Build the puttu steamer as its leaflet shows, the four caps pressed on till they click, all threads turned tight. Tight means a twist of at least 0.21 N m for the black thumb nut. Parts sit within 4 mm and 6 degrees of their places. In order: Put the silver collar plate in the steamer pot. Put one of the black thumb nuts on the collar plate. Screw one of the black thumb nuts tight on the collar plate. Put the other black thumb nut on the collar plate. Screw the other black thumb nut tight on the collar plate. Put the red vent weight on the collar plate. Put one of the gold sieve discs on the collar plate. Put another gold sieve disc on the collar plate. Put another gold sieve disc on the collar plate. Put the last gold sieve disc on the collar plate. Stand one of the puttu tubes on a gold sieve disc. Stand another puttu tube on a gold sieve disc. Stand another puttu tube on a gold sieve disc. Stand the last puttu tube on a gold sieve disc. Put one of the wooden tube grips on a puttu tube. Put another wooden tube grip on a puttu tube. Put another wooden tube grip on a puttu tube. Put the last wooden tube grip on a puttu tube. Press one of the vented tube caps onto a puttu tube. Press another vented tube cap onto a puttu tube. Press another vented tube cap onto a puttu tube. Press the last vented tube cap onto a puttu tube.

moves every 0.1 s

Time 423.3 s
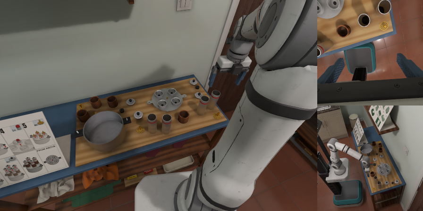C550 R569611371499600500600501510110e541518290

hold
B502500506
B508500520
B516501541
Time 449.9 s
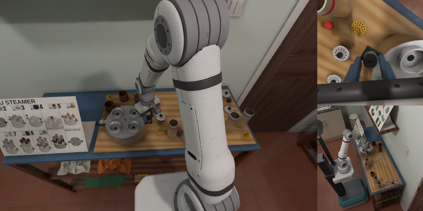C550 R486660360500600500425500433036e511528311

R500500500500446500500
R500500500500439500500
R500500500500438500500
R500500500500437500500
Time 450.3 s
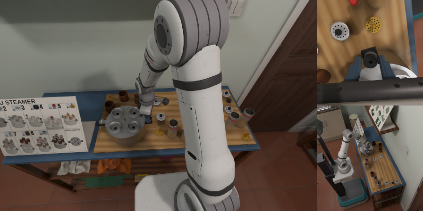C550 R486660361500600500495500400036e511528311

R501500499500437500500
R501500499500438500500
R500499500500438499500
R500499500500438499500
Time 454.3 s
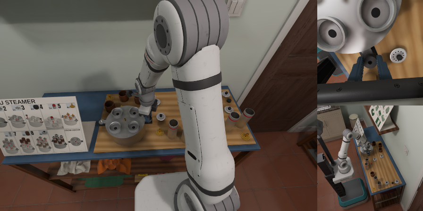C550 R486660360500600500536500593026e511528311

R500500500501560500500
R500500500501560500500
R500500500501560500500
R500500500500560500500
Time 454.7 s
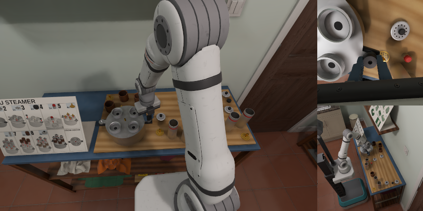C550 R486660360500600500589500545026e511528311

R500500500500560500500
R500500500500560500500
R500500500501560500500
R500500500501560500500
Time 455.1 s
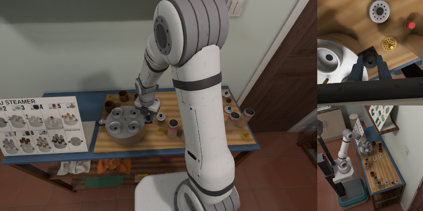C550 R486660360500600500589500455026e511528311

R500500500500560500500
R500500500500560500500
R500500500500560500500
R500500500501560500500
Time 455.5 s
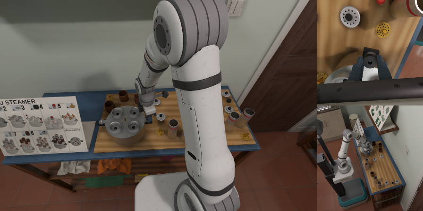C550 R486660360500600500526500404026e511528311

R500500500501560500500
R500500500501560500500
R500500500501560500500
R500500500501560500500
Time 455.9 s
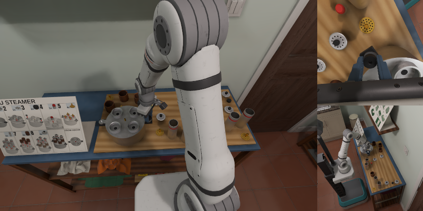C550 R486661360500600500446500416026e511528312

R500500500501548500500
R500500500501526500500
hold
hold
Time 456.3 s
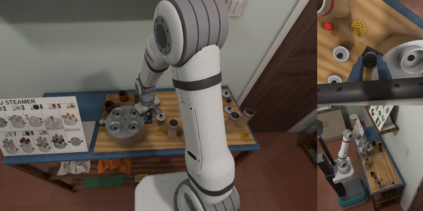C550 R486661360500600500422500438026e511528311

hold
R500500500500500500510
hold
hold
hold
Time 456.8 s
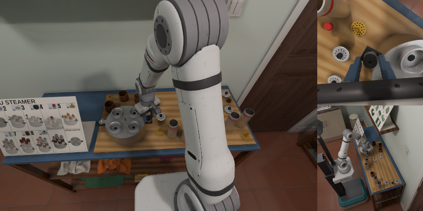C550 R486661360500600500422500438036e511528311

R500500500500487500500
R500500500500464500500
R500500500500446500500
R500500500500439499500
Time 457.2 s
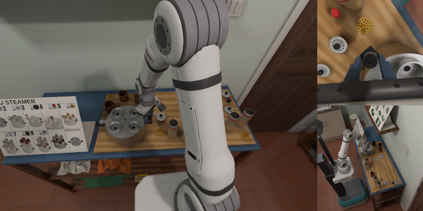C550 R486661360500600500454500411036e511528312

R500500500500438499500
R500499500500437500500
R501499500499437500500
R501500500499438500500
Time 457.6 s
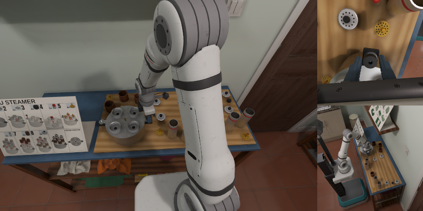C550 R486661360500600500527500404036e511528311

R500500500500438500500
R500500500500438500500
R500499499500437500500
R500500500500438500500
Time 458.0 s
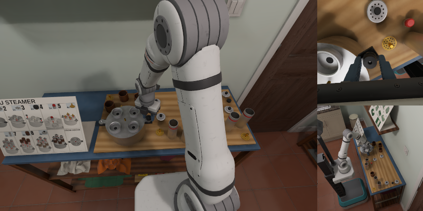C550 R486661360500600500591500458036e511528311

R500500500500438500500
R500500500500438499500
R500500500500437499500
R500500500499438499500
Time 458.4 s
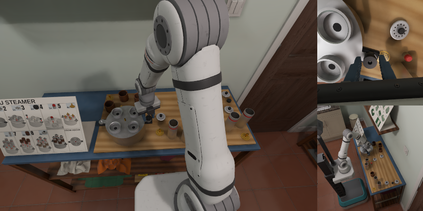C550 R486661360500600501585500552036e511528311

R500500500499438500500
R500500500500438500500
R500500500500437500500
R500499500500438500500
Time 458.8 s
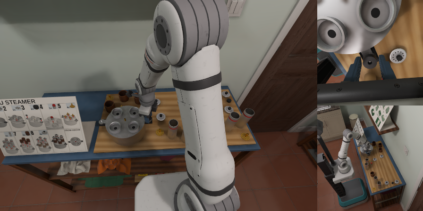C550 R486661360500600500516500599036e511528312

R500499500500438500500
R500500500500438500500
R500500499500437500500
R500500500500438500500
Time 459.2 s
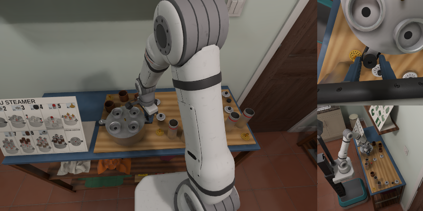C550 R486661361500600500444500583036e511528312

R500500500500438500500
R500500500500438499500
R500500500500444499500
R500499500500456500500
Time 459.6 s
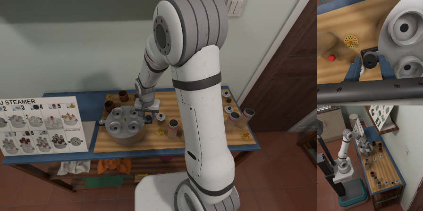C550 R486661360500600500401500511036e511528311

R500499500500471500478
R500500500500486500500
hold
hold
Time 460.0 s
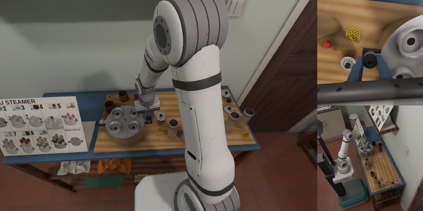C550 R486661360500600500403500476027e511528311

hold
hold
R500500500500513500500
R500500500500535500500
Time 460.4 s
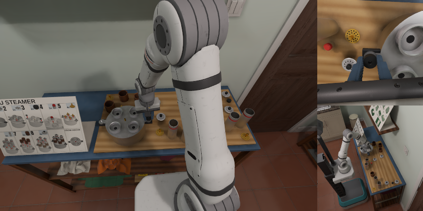C550 R486661360500600500401500488027e511528311

R500500500500552500500
R500500500500559500500
R500500500500560500500
R500500500501560500500
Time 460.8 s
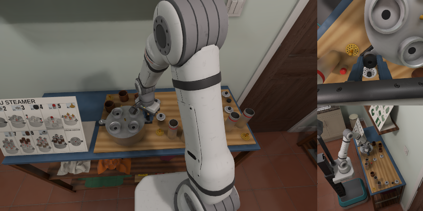C550 R486661360500600500423500563027e511528312

R500500500501560500500
R500500500501560500500
R500500500501560501500
R500500500501560501500
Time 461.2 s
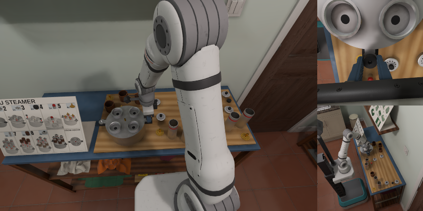C550 R486661360500600500495500600027e511528312

R500500500501560501500
R500500500500560500500
R500500500500560500500
R500500500501560500500
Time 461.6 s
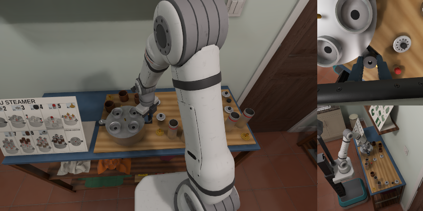C550 R486661360500600500570500571027e511528312

R500500500501560500500
R500500500501560500500
R500500500500560500500
R500500500500560500500
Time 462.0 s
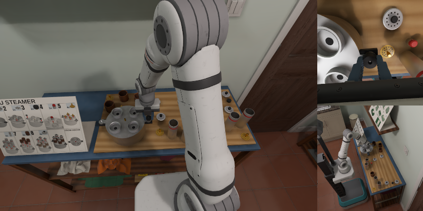C550 R486661360500600500600500506027e511528312

R500500500500560500500
R500500500500560500500
R500500500501560500500
R500500500501560500500
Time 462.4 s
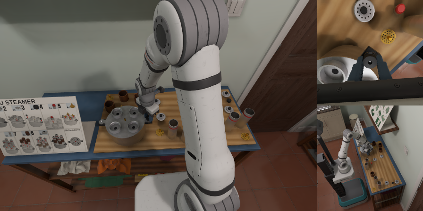C550 R486661360500600500564500423027e511528312

R500500500500560500500
R500500500500560500500
R500500500500560500500
R500500500501560500500
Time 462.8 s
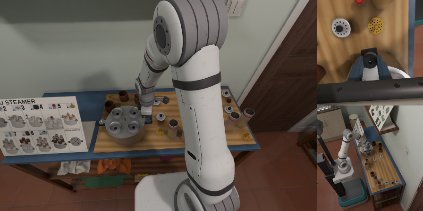C550 R486661360500600500486500401026e511528312

R500500500501561500500
R500500500501560500500
R500500500501548500500
R500500500501525500500
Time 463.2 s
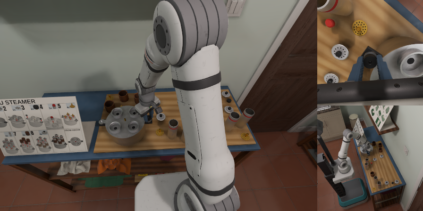C550 R486661360500600500423500436026e511528312

R500500500500508500500
hold
hold
R500500500500500500510
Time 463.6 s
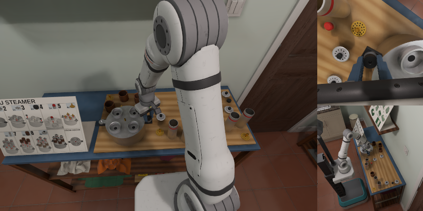C550 R486661360500600500422500438026e511528312

hold
hold
hold
R500500500500495500500
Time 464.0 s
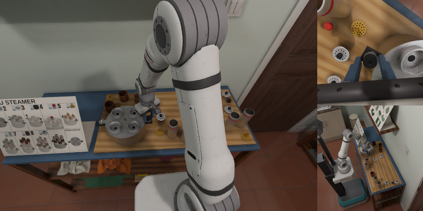C550 R486661360500600500422500437036e511528312

R500500500500475500500
R500500500500454500500
R500500500500441500500
R500500500500438500500
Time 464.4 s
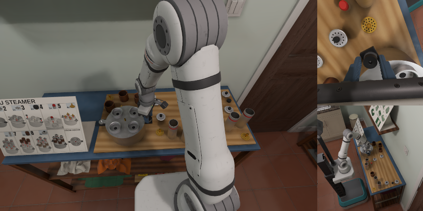C550 R486661361500600500474500403036e511528312

R500500500500438500500
R500499500500438500500
R500499500500438500500
R501500499500438500500
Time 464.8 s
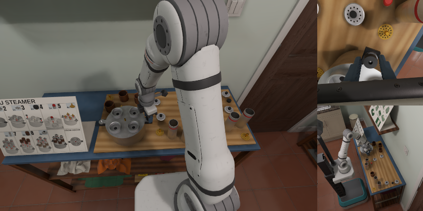C550 R486661361500600500557501418036e511528312

R501500500499438499500
R500500500499438499500
R499500500500437500500
R500500500500437500500
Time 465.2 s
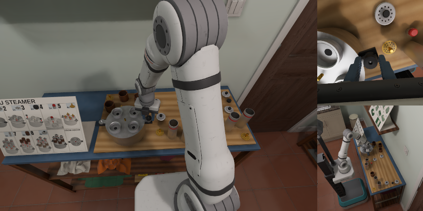C550 R486661360500600500600500490036e511528312

R501499500500438500500
R500500500499438500500
R500500500499438500500
R500500500500438500500
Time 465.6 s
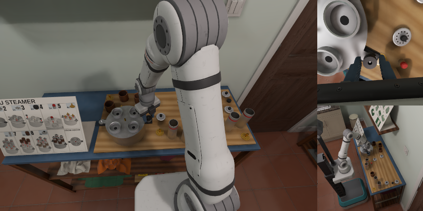C550 R486661360500600500572500569036e511528312

R500500500500438500500
R500500499500438500500
R500500500500438500500
R500499500500438500500
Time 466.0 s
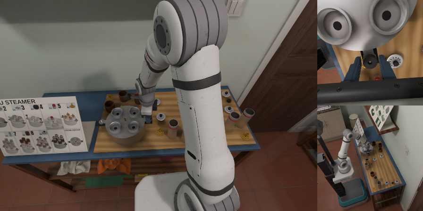C550 R486661360500600500505500600036e511528312

R500499500500437500500
R500500500500437500500
R500500500500438500500
R500500500500438500500
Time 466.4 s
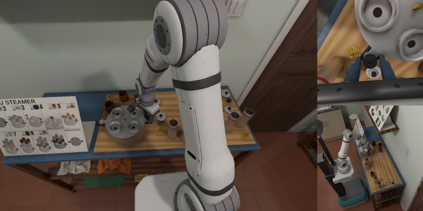C550 R486661360500600500420500560036e511528312

R500500500500438500500
R500500500500440500500
R500500500500450500500
R500500500500463500478
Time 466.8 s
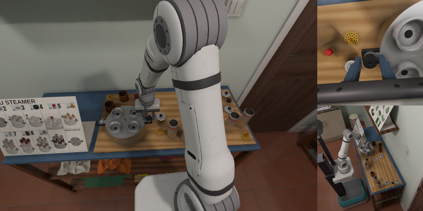C550 R486661360500600500400500495036e511528312

R500500500500479500500
hold
hold
R500499500500504500500
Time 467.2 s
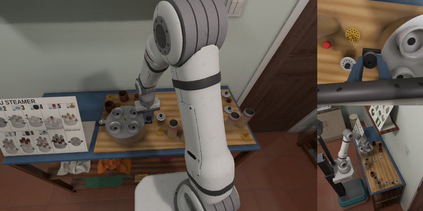C550 R486661361500600500403500476027e511528312

R500499500500524500500
R500499500500547500500
R500499500500560500500
R500500500501562500500
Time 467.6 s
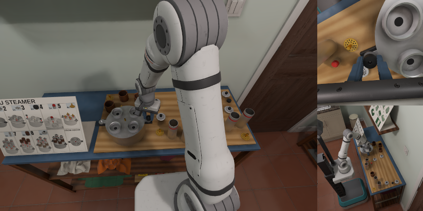C550 R486661360500600500404500528027e511528312

R500500500501562500500
R500500500500563500500
R500500500500563500500
R500500500500563500500
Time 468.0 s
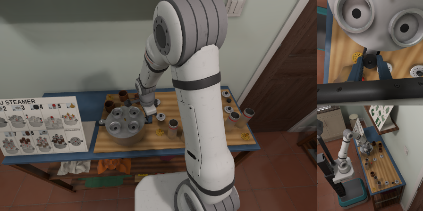C550 R486661360500600500460500592027e511528312

R500500500501562500500
R500500500501562500500
R499500500501562500500
R500500500501563500500
